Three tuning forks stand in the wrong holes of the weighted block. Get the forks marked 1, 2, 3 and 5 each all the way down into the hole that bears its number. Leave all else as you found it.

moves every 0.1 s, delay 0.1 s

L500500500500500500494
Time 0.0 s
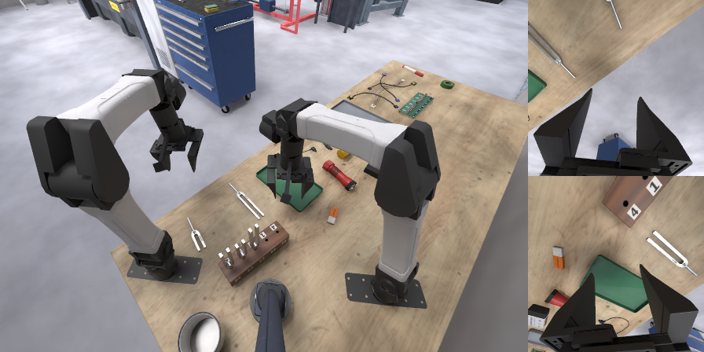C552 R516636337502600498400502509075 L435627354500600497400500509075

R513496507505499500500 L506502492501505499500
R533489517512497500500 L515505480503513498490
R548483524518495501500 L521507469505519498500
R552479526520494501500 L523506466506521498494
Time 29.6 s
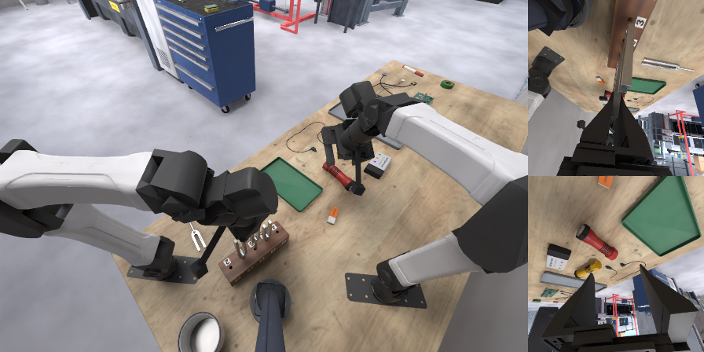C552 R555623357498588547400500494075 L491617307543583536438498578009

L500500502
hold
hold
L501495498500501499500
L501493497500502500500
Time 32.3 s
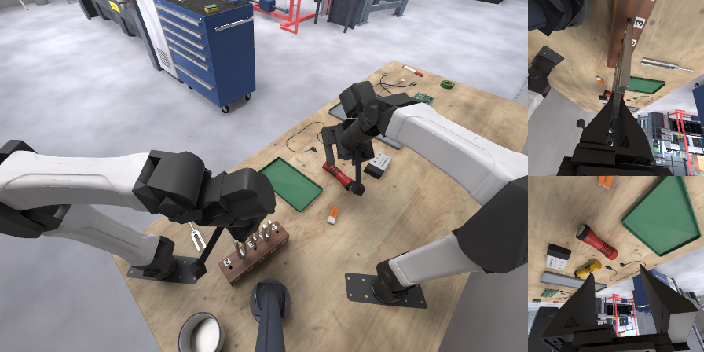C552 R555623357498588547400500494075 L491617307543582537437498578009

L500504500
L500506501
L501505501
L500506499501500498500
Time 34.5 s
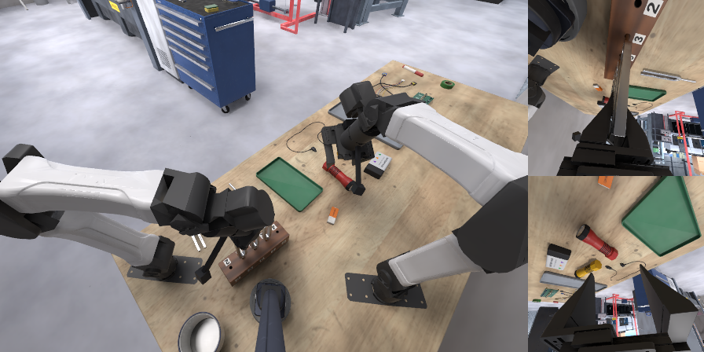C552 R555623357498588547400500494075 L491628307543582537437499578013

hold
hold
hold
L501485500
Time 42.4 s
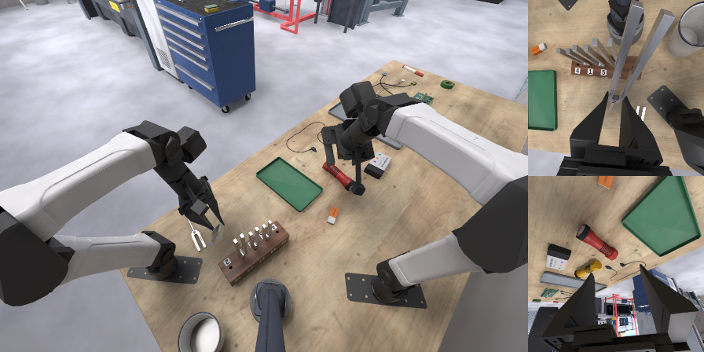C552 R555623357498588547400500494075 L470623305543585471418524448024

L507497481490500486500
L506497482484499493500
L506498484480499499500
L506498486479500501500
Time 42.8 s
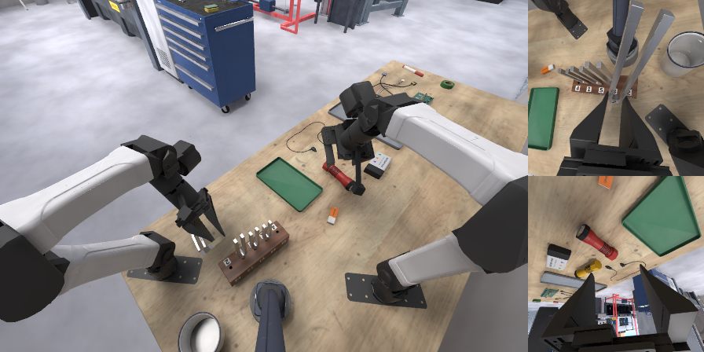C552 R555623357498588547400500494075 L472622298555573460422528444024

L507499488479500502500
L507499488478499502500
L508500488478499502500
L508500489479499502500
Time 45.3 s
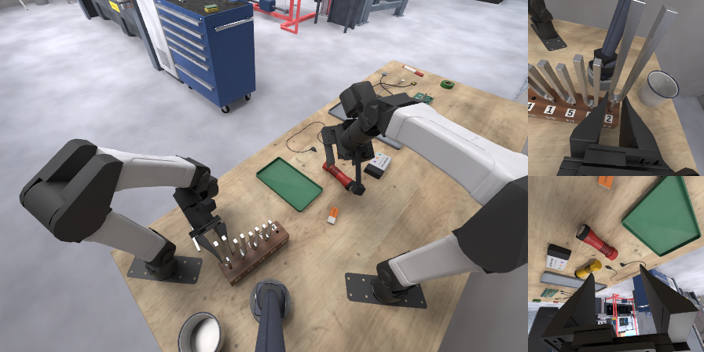C552 R555623357498588547400500494075 L476629290552545427421493440024

L501503500
L501504500
L500505501
L499506501
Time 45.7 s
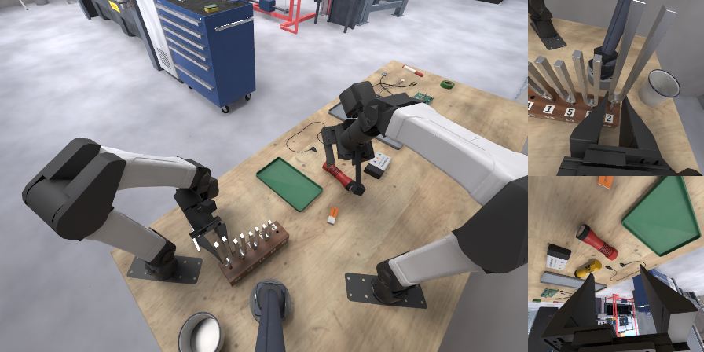C552 R555623357498588547400500494075 L476630291552545427421493439024

L499505501
L499503501
hold
hold
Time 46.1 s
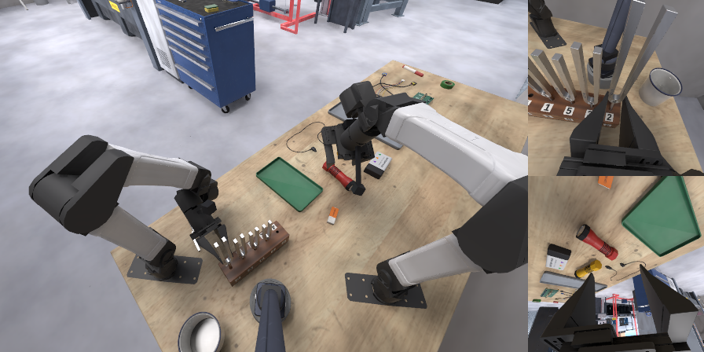C552 R555623357498588547400500494075 L476632291552544427421493439024

L500505499501500500500
L501510497502500500500
L500513497
L500514497
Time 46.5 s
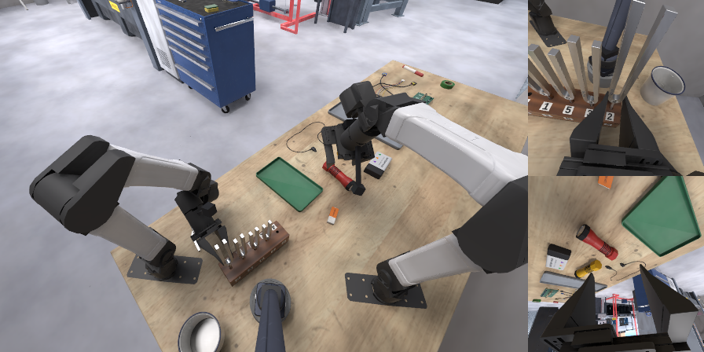C552 R555623357498588547400500494075 L476634290552545427421494439024

L500514498499500501500
L500513498
hold
hold
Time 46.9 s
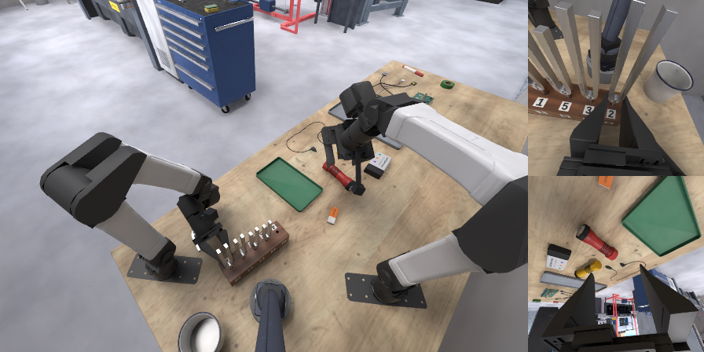C552 R555623357498588547400500494075 L476639290552545428421494439024

L499503498
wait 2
L501499500500500500510
L502497501500499499500
L502497502
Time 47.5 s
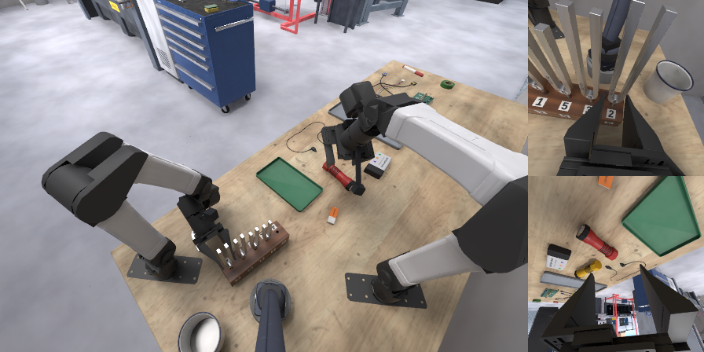C552 R555623357498588547400500494075 L476638290553545428421493439034

hold
hold
hold
hold
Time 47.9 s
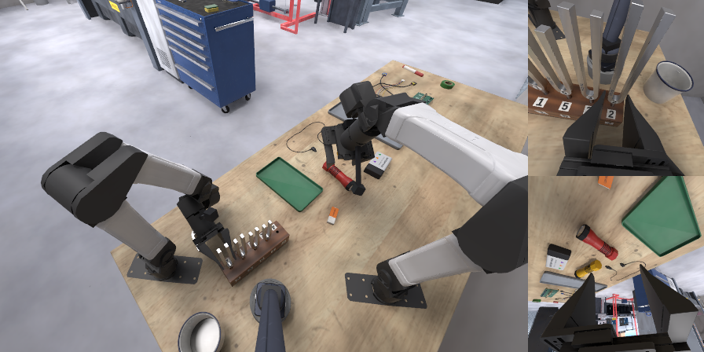C552 R555623357498588547400500494075 L476638290553544428422493438034

hold
hold
hold
L495496513500499498500
L489495525502498498509
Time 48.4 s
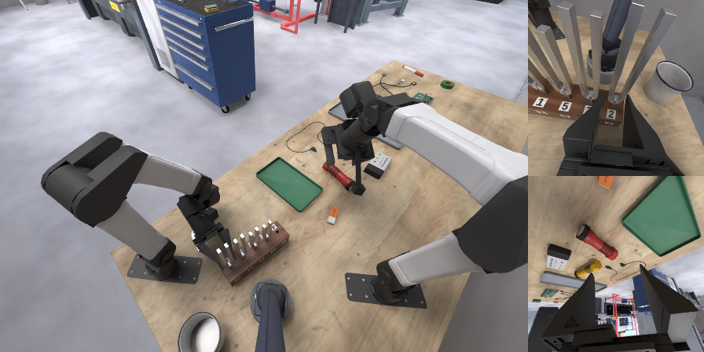C552 R555623357498588547400500494075 L476638290553544428422493438034

L485495530509498498500
L483495525516498498518
L483495522519498498500
L483494523520497498526
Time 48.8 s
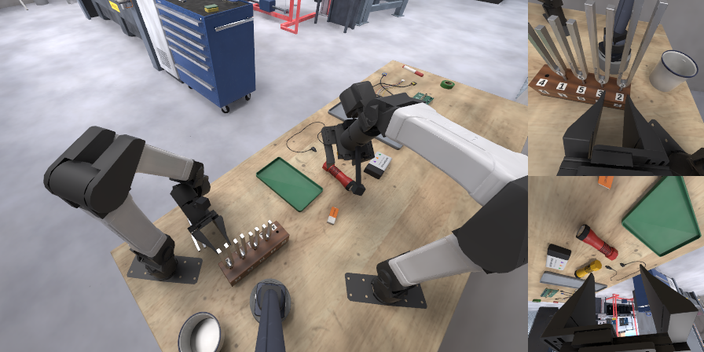C552 R555623357498588547400500494075 L472637300557550435424502436034

L483494523521497498500
L484495522519497499500
L489497514513498499500
L494498506506500500500
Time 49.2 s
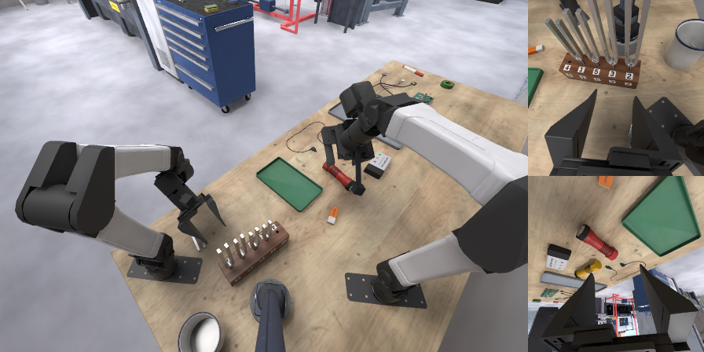C552 R555623357498588547400500494075 L466635309561564453427521435060

hold
hold
hold
hold
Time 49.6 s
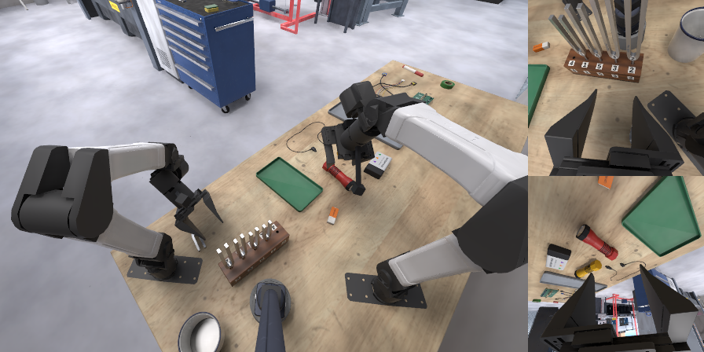C552 R555623357498588547400500494075 L465635310561566456428524435060

hold
hold
hold
hold
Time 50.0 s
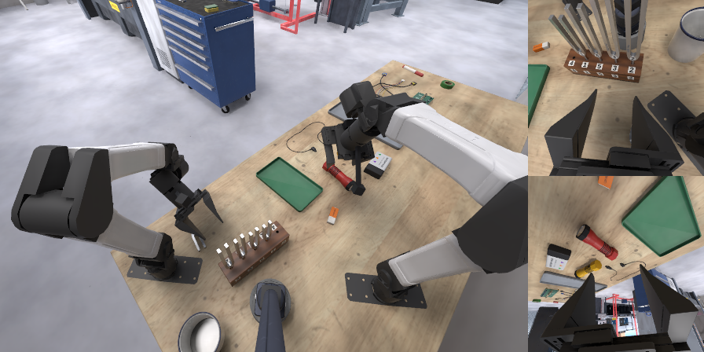C552 R555623357498588547400500494075 L465635310561566456428524435060

hold
hold
hold
hold
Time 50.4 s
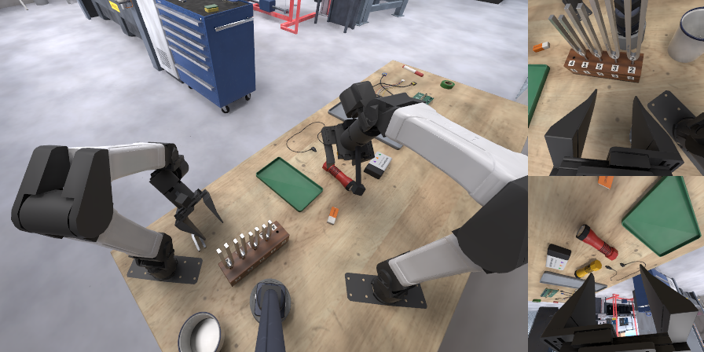C552 R555623357498588547400500494075 L465635310561566456428524435060

done
